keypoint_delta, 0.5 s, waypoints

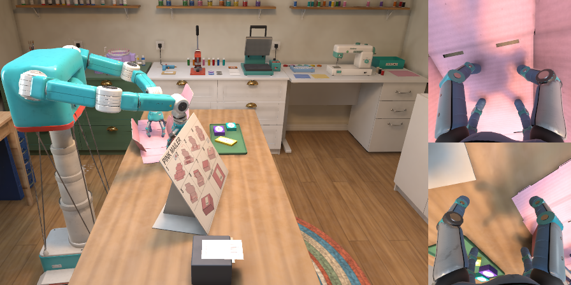R -136 700 1430, 4 99 15, -41 -12 90, 125, tips 0 -70 123, 69 0 123, 0 69 123, -70 0 123. L -299 758 1698, -1 100 0, 67 1 74, 79, tips 0 46 123, 49 0 123, 0 -46 123, -49 0 123. Base. Camera 773, 0 43 90, 100 -1 0

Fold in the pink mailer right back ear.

R500540539519486486463521443t500500500i500500500m500500500r500500500 L497514502496500498503501505t500500500i495500501m500501500r506500501 B500500500
